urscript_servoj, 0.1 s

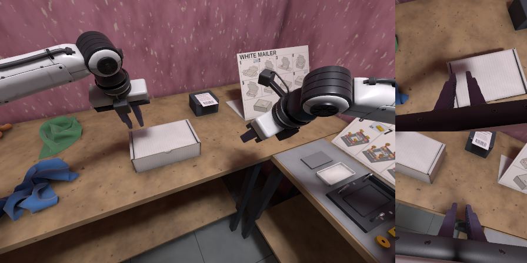R joints 95 59 -88 124 67 -74 43, 508 -203 138, 55 11 -83, 40 -91 14, 21. L joints 96 30 -87 89 74 -86 69, 600 146 146, 40 4 -91, 18 -98 3, 24. Torso joints 293. Base. Head -6 40. Camera 154 -9 472, 76 -8 -65, -11 -99 0
servoj([1.6568, 1.0301, -1.5443, 2.1729, 1.1735, -1.2887, 0.7438]) # right
rq_move(214) # right
servoj([1.6824, 0.5300, -1.5242, 1.5522, 1.2897, -1.4955, 1.2090]) # left
rq_move(207) # left
set_torso([0.293])
set_base([0.000, 0.000, 0.0000])
set_head([-0.1078, 0.7037])

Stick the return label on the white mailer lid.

servoj([1.6350, 0.9753, -1.5651, 2.1404, 1.0400, -1.2771, 0.6730]) # right
rq_move(208) # right
servoj([1.6820, 0.5313, -1.5574, 1.4961, 1.2071, -1.4690, 1.2194]) # left
set_torso([0.295])
set_base([0.000, 0.000, 0.0001])
set_head([-0.1097, 0.7037])
